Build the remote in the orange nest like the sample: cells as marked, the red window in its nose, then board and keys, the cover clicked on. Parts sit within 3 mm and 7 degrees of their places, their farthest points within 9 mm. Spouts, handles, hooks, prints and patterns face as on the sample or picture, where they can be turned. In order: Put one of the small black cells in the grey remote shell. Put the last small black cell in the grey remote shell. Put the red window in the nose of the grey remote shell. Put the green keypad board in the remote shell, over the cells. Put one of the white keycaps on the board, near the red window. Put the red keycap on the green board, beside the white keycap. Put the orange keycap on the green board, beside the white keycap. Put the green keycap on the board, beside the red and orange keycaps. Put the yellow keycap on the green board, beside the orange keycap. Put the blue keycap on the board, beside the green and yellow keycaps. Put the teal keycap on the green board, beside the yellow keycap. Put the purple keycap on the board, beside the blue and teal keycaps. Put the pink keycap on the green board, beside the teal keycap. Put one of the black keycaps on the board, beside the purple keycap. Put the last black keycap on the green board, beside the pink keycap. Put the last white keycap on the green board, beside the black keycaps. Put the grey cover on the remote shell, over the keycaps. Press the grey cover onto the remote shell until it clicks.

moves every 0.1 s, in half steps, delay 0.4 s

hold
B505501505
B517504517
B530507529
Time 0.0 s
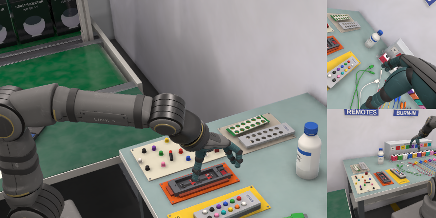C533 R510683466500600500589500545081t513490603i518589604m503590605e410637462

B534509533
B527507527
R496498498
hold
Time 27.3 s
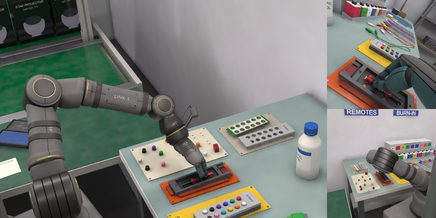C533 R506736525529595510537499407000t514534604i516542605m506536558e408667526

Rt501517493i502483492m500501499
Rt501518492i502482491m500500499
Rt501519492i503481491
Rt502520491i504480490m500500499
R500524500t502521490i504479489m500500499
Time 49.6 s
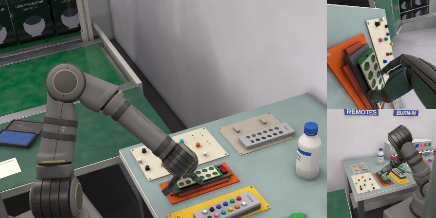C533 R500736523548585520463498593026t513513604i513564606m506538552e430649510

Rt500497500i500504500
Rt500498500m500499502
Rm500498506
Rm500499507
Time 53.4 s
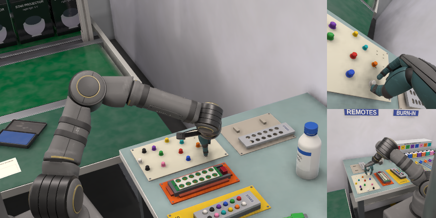C533 R509738553500600502506498600008t513525604i513554606m506536562e437664523

Rt500505500i501493500
hold
Rt500505500i501493500
Rt500502499i500496498
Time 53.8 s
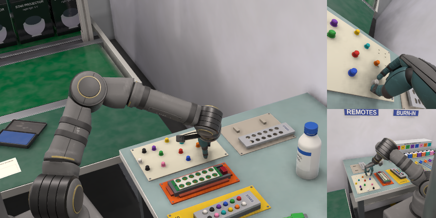C533 R509739552500600502506498600006t513526605i513552606m506536562e437664523

Ri500496498m500500499
hold
Ri500498499m500500498
hold
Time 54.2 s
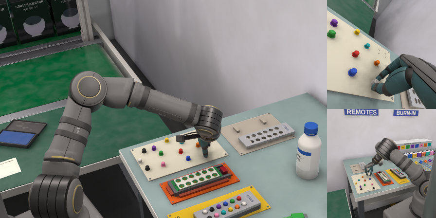C533 R509739552500600502506498600002t513528605i513548607m506536562e437664523

hold
R499488498
R500472497
R502448483500504500500
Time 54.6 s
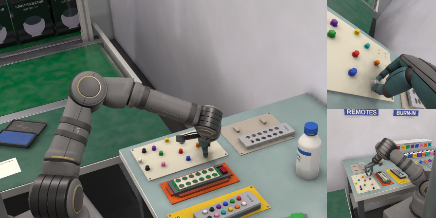C533 R509739552500600502506498600002t513527604i513548605m506536560e437664523

R507434464500510500500
R514446426500520500500
R520466396500528500500
R523486376500532500500
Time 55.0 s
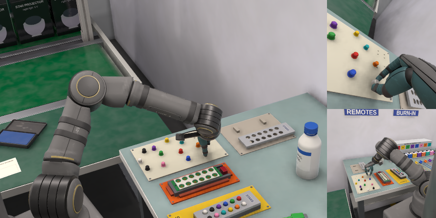C533 R509735552500600502506498600002t513527604i513548605m506536560e436663522

R522496379500532500500
R516506404500526500500
R511510433498518501500
R506510462498510501500
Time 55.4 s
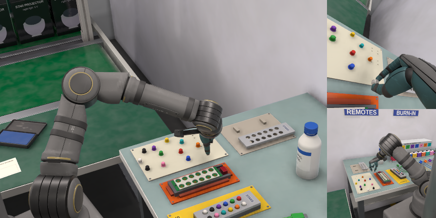C533 R512728536501600502521498598002t513528604i513548605m506536560e435658518

hold
R502502493500502500500
hold
hold
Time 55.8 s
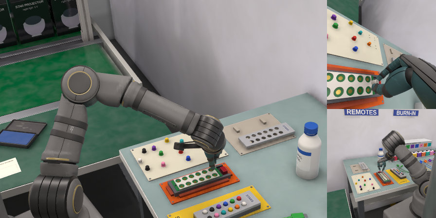C533 R513730526501600502530498595002t513528604i513548605m506536560e437656516

R502506499
R503512500
R503518500
R503520500i500498500
R502518499t500501500i500499500
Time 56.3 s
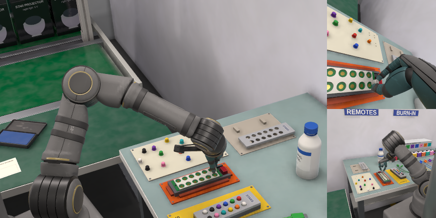C533 R513730525501600502531498595002t513528604i513548605m506536560e437656515

R502516499t500499500i500501500
Rt500498500
Rt500498500i500502500
Rt500497500i500503500
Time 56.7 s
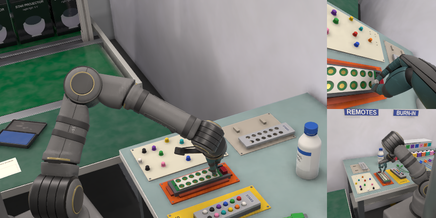C533 R514733525501600502531498595002t513528604i513549606m506536560e438657516

Rt500498500i499504500m500500501
Rt500499500
Rm500500502
Rt500501500
